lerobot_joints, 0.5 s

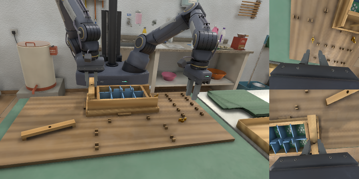R joints -19 25 -2 113 -24 50 33, 400 -131 131, 0 0 -100, 1 -100 0, 23. L joints 25 43 37 76 -46 75 -64, 557 281 141, 0 0 -100, -99 -12 0, 30. Torso joints 538. Base. Camera 1114 -108 452, -87 22 -43, 21 98 7
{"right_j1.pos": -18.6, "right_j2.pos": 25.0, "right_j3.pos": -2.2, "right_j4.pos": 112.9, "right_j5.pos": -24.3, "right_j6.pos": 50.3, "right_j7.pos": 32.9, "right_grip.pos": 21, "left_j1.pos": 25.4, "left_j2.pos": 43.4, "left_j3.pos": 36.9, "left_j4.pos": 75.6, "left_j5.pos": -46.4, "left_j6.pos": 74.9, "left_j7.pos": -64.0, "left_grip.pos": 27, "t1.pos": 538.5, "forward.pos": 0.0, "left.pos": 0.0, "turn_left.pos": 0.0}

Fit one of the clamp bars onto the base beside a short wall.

{"right_j1.pos": -18.3, "right_j2.pos": 26.6, "right_j3.pos": -2.6, "right_j4.pos": 113.5, "right_j5.pos": -24.9, "right_j6.pos": 48.1, "right_j7.pos": 33.4, "right_grip.pos": 0, "left_j1.pos": 25.4, "left_j2.pos": 43.4, "left_j3.pos": 36.9, "left_j4.pos": 75.6, "left_j5.pos": -46.4, "left_j6.pos": 74.9, "left_j7.pos": -64.0, "left_grip.pos": 27, "t1.pos": 538.5, "forward.pos": 0.0, "left.pos": 0.1, "turn_left.pos": 0.0}
